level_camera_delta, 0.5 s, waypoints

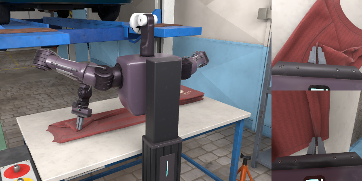R 53 655 1711, -31 80 52, -42 -60 68, 5. L -333 649 1351, -19 97 -18, -89 -9 45, 4. Base. Camera 681, 0 30 95, 100 0 0

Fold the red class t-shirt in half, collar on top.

R503500495493500497511 L506501498499500496514 B500500500
